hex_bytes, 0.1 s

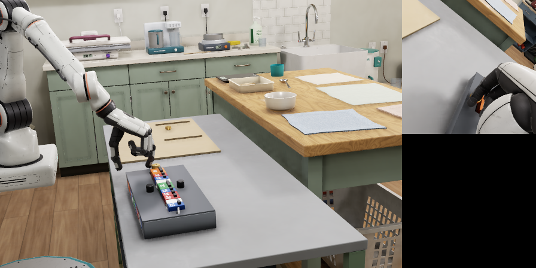R -239 524 1534, -5 100 -1, 97 5 25, 47, tips 21 19 176, 22 112 178, 9 62 105, -14 57 94, -30 56 85. Base. Camera 605, -1 27 96, 100 5 0

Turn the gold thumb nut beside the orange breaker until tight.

82E843805800800800A4D800800800800800800800800800800800800800800800800800800
